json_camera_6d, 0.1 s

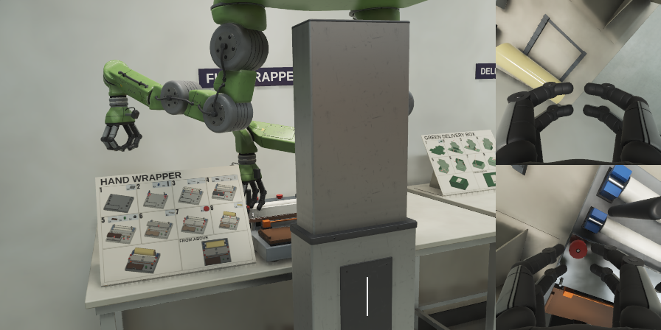R 4 141 1371, 4 99 17, 72 -15 68, 39, tips 19 -28 146, 18 27 146, -18 27 146, -18 -27 147. L -418 -46 1377, 4 99 15, -60 15 -78, 14, tips 18 15 131, 18 -15 131, -18 -15 130, -18 15 131. Base. Camera 462, -4 -99 -15
{"right": {"position": [0.004, 0.141, 1.371], "rotation": [-0.696, -0.091, 0.712, 0.716, -0.146, 0.682], "gripper": 0.039, "thumb": [0.019, -0.028, 0.146], "index": [0.018, 0.027, 0.146], "middle": [-0.018, 0.027, 0.146], "ring": [-0.018, -0.027, 0.147]}, "left": {"position": [-0.418, -0.046, 1.377], "rotation": [0.797, 0.058, -0.601, -0.602, 0.148, -0.785], "gripper": 0.014, "thumb": [0.018, 0.015, 0.131], "index": [0.018, -0.015, 0.131], "middle": [-0.018, -0.015, 0.130], "ring": [-0.018, 0.015, 0.131]}, "base": [0.000, 0.000, 0.000]}

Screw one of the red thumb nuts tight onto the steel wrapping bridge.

{"right": {"position": [0.009, 0.139, 1.378], "rotation": [-0.949, -0.016, 0.316, 0.314, -0.168, 0.934], "gripper": 0.039, "thumb": [0.019, -0.028, 0.147], "index": [0.018, 0.027, 0.147], "middle": [-0.018, 0.027, 0.146], "ring": [-0.018, -0.027, 0.147]}, "left": {"position": [-0.418, -0.045, 1.377], "rotation": [0.797, 0.058, -0.601, -0.602, 0.147, -0.785], "gripper": 0.014, "thumb": [0.018, 0.015, 0.131], "index": [0.018, -0.014, 0.130], "middle": [-0.018, -0.015, 0.130], "ring": [-0.018, 0.015, 0.131]}, "base": [0.000, 0.000, 0.000]}
